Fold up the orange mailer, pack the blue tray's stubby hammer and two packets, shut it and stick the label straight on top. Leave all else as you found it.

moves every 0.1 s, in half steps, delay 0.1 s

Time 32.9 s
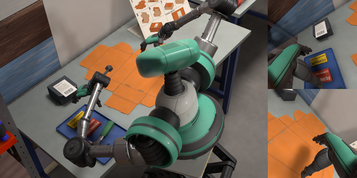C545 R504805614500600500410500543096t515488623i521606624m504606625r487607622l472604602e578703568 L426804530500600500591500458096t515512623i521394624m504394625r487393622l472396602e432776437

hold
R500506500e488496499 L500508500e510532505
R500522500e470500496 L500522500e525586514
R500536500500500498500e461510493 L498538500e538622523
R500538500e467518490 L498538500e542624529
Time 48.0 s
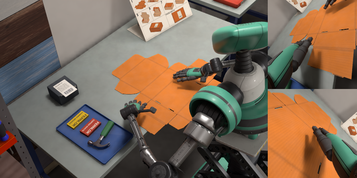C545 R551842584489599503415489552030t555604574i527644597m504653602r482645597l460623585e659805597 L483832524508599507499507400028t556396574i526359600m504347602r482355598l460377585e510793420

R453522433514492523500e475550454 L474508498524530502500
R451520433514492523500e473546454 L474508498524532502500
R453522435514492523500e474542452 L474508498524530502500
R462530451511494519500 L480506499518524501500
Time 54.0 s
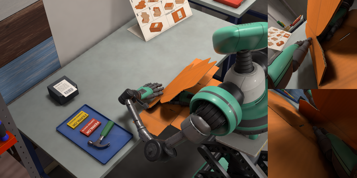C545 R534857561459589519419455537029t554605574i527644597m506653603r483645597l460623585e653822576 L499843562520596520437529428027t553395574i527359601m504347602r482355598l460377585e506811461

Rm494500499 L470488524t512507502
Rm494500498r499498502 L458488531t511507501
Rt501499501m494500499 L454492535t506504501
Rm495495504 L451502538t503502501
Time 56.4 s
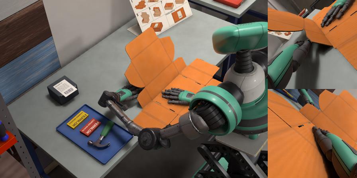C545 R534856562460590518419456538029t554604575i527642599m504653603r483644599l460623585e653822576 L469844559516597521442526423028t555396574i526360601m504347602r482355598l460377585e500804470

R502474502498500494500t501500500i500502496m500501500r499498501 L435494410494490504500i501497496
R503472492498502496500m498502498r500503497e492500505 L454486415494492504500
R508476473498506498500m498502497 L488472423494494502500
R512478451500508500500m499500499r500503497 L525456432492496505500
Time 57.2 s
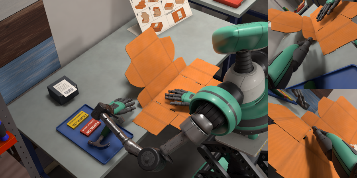C545 R537847549464591520421459545026t556604574i526641600m505649607r482645598l461623585e650826567 L465832527508599514448516416028t555396574i527359601m504347602r482355598l460377585e500798440

R508494471e492508478 L531476480
R502498494500502500500e496502496 L508496497498502498500
hold
hold
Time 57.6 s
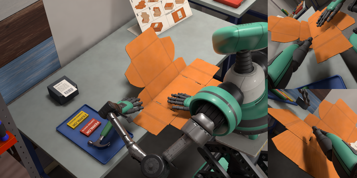C545 R539845541466591522423459549027t556604574i526641600m505650607r482645597l461623585e649829560 L473826521507599512447514416028t555396574i527359601m504347602r482355598l460377585e502794430

B497499501
B487494502
B474487503
B461481505
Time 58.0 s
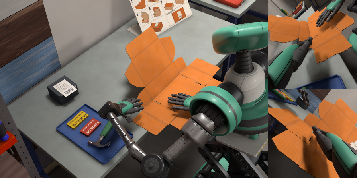C545 R540846541466592522423460549027t556604574i526641600m505650606r482645597l461623585e650829559 L474827520508599511447514416028t555396574i527359601m504347602r482355598l460377585e504794430

L512490497 B452477506
B447474507
B447474506
B452476506
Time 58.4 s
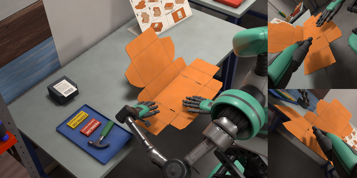C545 R561845534465591521422459548027t556604574i526641600m505650606r482645597l461623585e670828555 L495826513507599512448514416028t555396574i527359601m504347602r482355598l460377585e526794423

B460480505
B471486504
B485493502
hold
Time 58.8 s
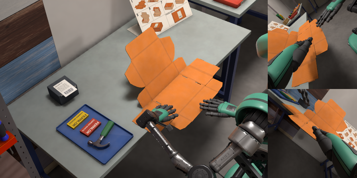C545 R580845529464591521422459546027t556604574i526641600m505650606r482645597l461623585e688828551 L515825506506599512450513415028t555396574i527359601m504347602r482355598l460377585e546794417

hold
hold
hold
hold
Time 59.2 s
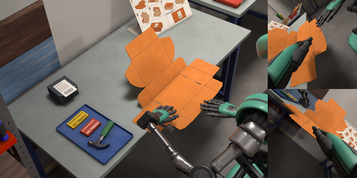C545 R579846529465591520421460546027t556604574i526641600m505650606r482645597l461623585e688829551 L514826506507599512450514415028t555396574i527359601m504347602r482355598l460377585e547794417

hold
hold
hold
hold
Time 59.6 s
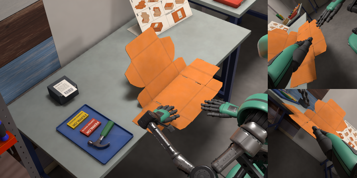C545 R580845528465591520421459546027t556604574i526641600m505650606r482645597l461623585e689828551 L515826506507599512450514415028t555396574i527359600m504347602r482355598l460377585e547794417

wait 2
Lt512509505i499502502m500503503
Lt523535522i497515513m500513512r502507507l501502502
Lt513565540i495526520m500526517r503516513l504506508
Lt477588545i496527517m500536518r504524518l508512513
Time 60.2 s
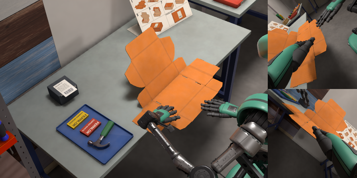C545 R580845528465591520421459546027t556604574i526641600m505650606r482645597l461623585e689828551 L515826506507599512450514415033t567405580i525365606m504351606r482356599l460377586e547794417

Lt445584531i497519510m500532512r504530517l510515514
Lt450556512i499509504m500521506l507510509
Lt467528499r501514506l503504503
Lt487512497m500504501l502504503
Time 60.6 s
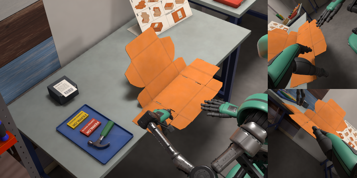C545 R580845528465591521421459546027t556604574i526641600m505650606r482645597l461623585e689828551 L515826506507599512450514415094t531501626i521394624m504390625r487388620l470392600e547794417

R500502500 L499500510t492505498l501502502
R500508496502502502500 L494500551498502502500
R500514494502504504500 L487498591496504502500
R497518492502506506500 L484498613494504502500
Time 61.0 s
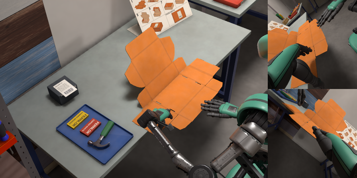C545 R580846528464591521422459546027t556604574i526641600m505650606r482645597l461623585e689829551 L514826510506599511449513415096t516512623i521394624m504394625r487393622l472397603e545795421

R497518492502506506500 L486498615494502504500
R499516490504504506500 L492500611494502504500
R501514490504504504500 L500502606496504504500
R505514492 L521508603496506504500
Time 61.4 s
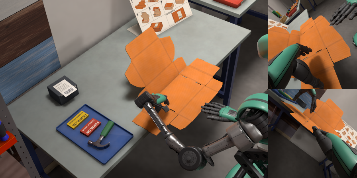C545 R580850527462589525425454548027t556604574i526641600m505650606r482645597l461623585e689829548 L511826533505600506447508416096t515512623i521394624m504394625r487393622l472397603e539798445

R507514491500502502500 L543514599494506506500
R511512491 L557520594494506506500
R511512491 L561520590494506506500
R510516493 L558524580494506504500
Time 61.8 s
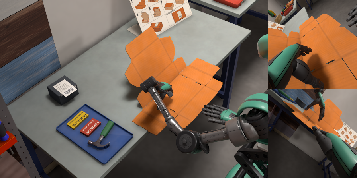C545 R581853525461588526427453549027t556604574i526641600m505650606r482645597l461623585e690829547 L518829554502600502443503418096t515512623i521394624m504394625r487393622l472397603e539798463

R508524493 L547528565496506504500
R506540496 L529542536
R502548498 L511546513
R500532500 L500532500
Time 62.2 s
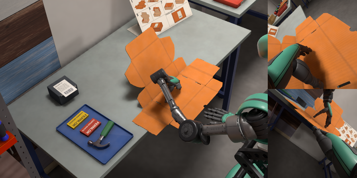C545 R583858523461588526427453549027t556604574i526641600m505650606r482645597l461623585e691828547 L528835568499600498440498420096t515512623i521394624m504394625r487393622l472397603e543798475

R498512500 L500522496
L500520496
Lm500503502
Lm500504502
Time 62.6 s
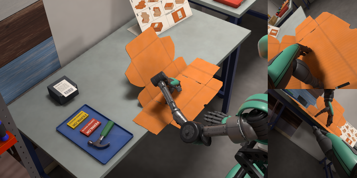C545 R583863523461588526427453549027t556604574i526641600m505650606r482645597l461623585e691828547 L528837568500600502440502420096t515512623i521394624m504391624r487393622l472397603e544799474

hold
R498498502
Lm500505503
hold
Lm500506503
hold
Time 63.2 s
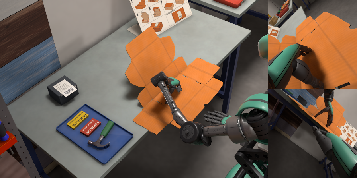C545 R583862523461588526427453549027t556604574i526641600m505650606r482645597l461623585e691828547 L528837568500600503440502420096t515513623i521394624m504392625r487393622l472397603e544800474

Lt500499500
R489498509 Lm499506503
R464492529e475506514 L498516496
R451476540500500498500 L498514496m500507502
R466452529498500496500 Lm500507502
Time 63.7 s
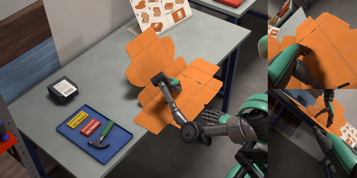C545 R578861527461588526427453549027t556604574i526641600m505650606r482645597l461623585e689829548 L528837568500600503440502420096t515512623i521394624m504392626r487393622l472397603e544800474

R481432517r500501499 Lt500501500
R481426515498500496500r500501498 Lm500507502
R472432524498500496500m500504494r500501498e468506502
R460442533496500496500m499506493r500502497 Lm502508502
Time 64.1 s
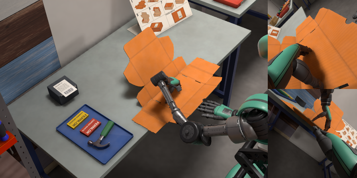C545 R574848531464590524425457550026t556604574i526641600m505648609r483641601l461623585e684830548 L528836569500600503440502420096t515513623i521394624m502392625r487393622l472397603e544799474

R451452544495500492500m499507491r499504495
R443462548491500487500m498509489r499504495
R439476551489500481500m497509487r499502498
R439496551484500477500m496510487e417494520 Lm504509502
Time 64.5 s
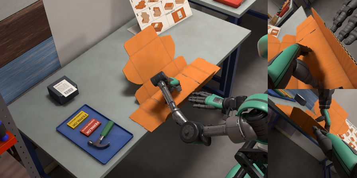C545 R564839539471594519422465552026t556604574i526641600m507648609r482645596l461623585e673831548 L528837569500600502441502419096t515513623i521394624m501392625r487393622l472397603e544800474

R457506537487502483500m495507488e434490537 Lm505509501
R498500504498502500500m495504493r500499501e490494527
R534496477509502515500 Lm506509501
R551504462514502521500m497502498e569504487 Lm506509502
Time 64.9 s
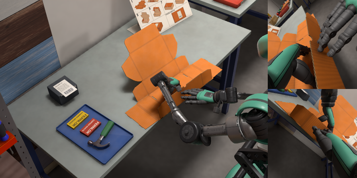C545 R559839542477596515420472553029t556604574i526641600m504655597r482645597l461623585e662830553 L528837569500600502441502420096t515513623i521394624m503393625r487393622l472397603e544799474

R553508458513502519500m498501500e569504481
R553496458509500513500
R540478477505498508500m500500501
R505464520502492504500m502498503 Lm501505502
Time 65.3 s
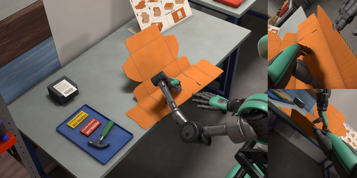C545 R570838534465591523424458550030t556604574i526641600m501656597r482645597l461623585e676831551 L528837568500600502440502420096t515513623i521394624m507396625r487393622l472397603e544800474

R480460562502486502500m503498504 Lm500505503
R480466588502478502500m502498504 Lm500504503
R499480598500474502500e540458603
R520492605500470502500 Lm499503502
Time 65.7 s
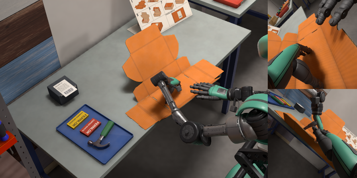C545 R568830547461590520420456540029t556604574i526641600m504655601r482645597l461623585e678829560 L528837568500600502440502420096t515513623i521394624m507396626r487393622l472397603e544799474

R534498608500466502500m500499501
R540498603500466498500 Lm498502501
R545496595500466494500e578358607 Lm498502501
R548492583499464488500e563336596 Lm497501501
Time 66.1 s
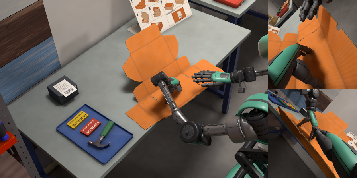C545 R575829569457590510412456520029t556604574i526641600m504653602r482645597l461623585e695810584 L528836568500600502440502420096t515513623i521394624m506396626r487393622l472397603e544799474

R551488572499466482500
R547486563499470482500 Lm497501501
R544490555497474484500
R548488551499476482500
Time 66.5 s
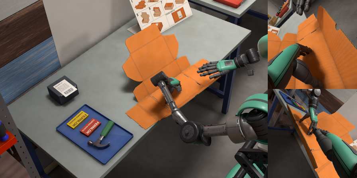C545 R586826583466594501406466498029t556604574i526641600m504653602r482645597l461623585e706777600 L528837568500600502440502420096t515513623i521394624m504394626r487393622l472397603e544800474

R557480544500478476500
R569472533502480470500
R580468520502482466500
R585468512503482464500
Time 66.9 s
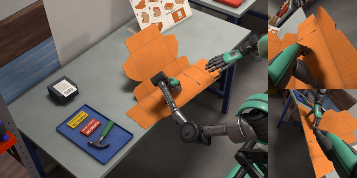C545 R600821592483598499403483484029t556604574i526641600m504653602r482645597l461623585e711758599 L528837568500600502440502420096t515513623i521394624m504394625r487393622l472397603e544800474

R587466510505484462500
R573472509506488468500
R538486503503494480500 Lm499503501
hold
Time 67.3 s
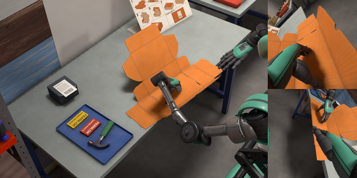C545 R616815594505600503403505474029t556604574i526641600m504653602r482645597l461623585e716741593 L528837568500600502440502420096t515513623i521394624m503393625r487393622l472397603e544800474

R500504500
Lm500503501
hold
hold
Lm500504502
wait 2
Lm500504502
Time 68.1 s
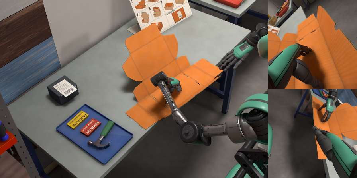C545 R617815594507600502404507474029t556604574i526641600m504653602r482645597l461623585e716741593 L528837568500600502440502420096t515513623i521394624m504393625r487393622l472397603e544800474

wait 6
Lm500505502
hold
hold
R482508479496498506500 L500508496m501505502
R458518451495496514500 L500496496
R443524432493496521500 L498486498
R441522428493498521500 L496480500
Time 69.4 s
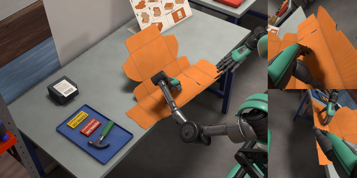C545 R611818587500600500404500472029t556604574i526641600m504653602r482645597l461623585e714744595 L528836568500600500440500420096t515513623i521394624m504396627r487393622l472397603e543799474

R441522426493498521500 L493482509498504502500m500498499
R442522426494496523500 L487494519498508500500m499496498
R441524428494496523500 L484502527498512500500
R441524430494496523500 L482504527500512500500
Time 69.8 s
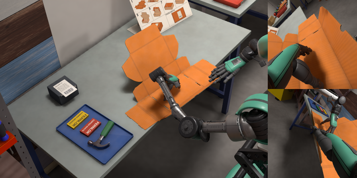C545 R598822571486599495406485470029t556604574i526641600m504653602r482645597l461623585e709763600 L526834571499600499437498422096t515513623i521394624m504395626r487393622l472397603e543796478

R445522434495498520500 L485508521500508500500m500499500
R453520439495498516500 L491518513500506500500
R458516447495498516500 L496528506
R463516455497498514500 L498532502
